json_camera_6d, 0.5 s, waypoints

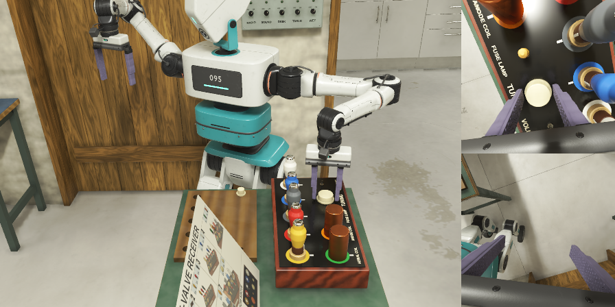R -416 -275 1685, 5 87 50, -87 -21 45, 128. L 294 129 1416, 5 87 50, -97 -7 21, 58. Base. Camera 1724, -5 -87 -50
{"right": {"position": [-0.416, -0.275, 1.685], "rotation": [-0.492, 0.451, -0.744, -0.869, -0.210, 0.447], "gripper": 0.128}, "left": {"position": [0.294, 0.129, 1.416], "rotation": [-0.218, 0.495, -0.841, -0.975, -0.068, 0.213], "gripper": 0.058}, "base": [0.000, 0.000, 0.000]}

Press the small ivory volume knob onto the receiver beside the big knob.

{"right": {"position": [-0.416, -0.275, 1.685], "rotation": [-0.492, 0.452, -0.744, -0.869, -0.210, 0.448], "gripper": 0.128}, "left": {"position": [0.293, 0.106, 1.403], "rotation": [-0.219, 0.495, -0.841, -0.974, -0.069, 0.214], "gripper": 0.058}, "base": [0.000, 0.000, 0.000]}
